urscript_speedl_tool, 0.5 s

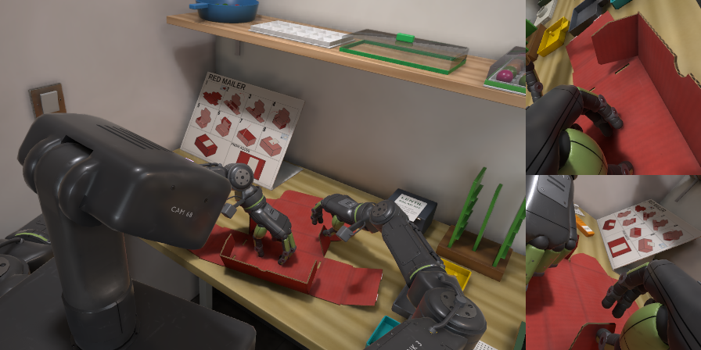R 190 644 871, -21 90 38, -53 -43 73, 21, tips 15 28 124, 24 66 125, 6 63 125, -10 40 66, -21 39 60. L 61 697 810, -1 100 1, -95 -1 30, 37, tips 15 -20 125, 24 -73 126, 7 -72 125, -10 -40 66, -21 -39 60. Base. Camera 715, 3 50 87, 100 -6 0

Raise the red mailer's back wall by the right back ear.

speedl(in_tool([-0.004, -0.028, 0.005, 0.41, -0.06, -0.38]), a=5) # right
rq_move(235) # right
set_thumb([0.000, 0.012, 0.000]) # right
set_index([0.000, -0.012, 0.000]) # right
set_middle([0.000, -0.017, 0.000]) # right
set_ring([0.000, 0.000, 0.000]) # right
set_little([0.000, 0.000, 0.000]) # right
speedl(in_tool([0.000, 0.000, 0.000, 0.00, 0.00, 0.00]), a=5) # left
rq_move(146) # left
set_thumb([0.000, 0.000, 0.000]) # left
set_index([0.000, 0.000, 0.000]) # left
set_middle([-0.001, -0.004, -0.001]) # left
set_ring([0.000, 0.000, 0.000]) # left
set_little([0.000, 0.000, 0.000]) # left
set_base([0.000, 0.000, 0.000])
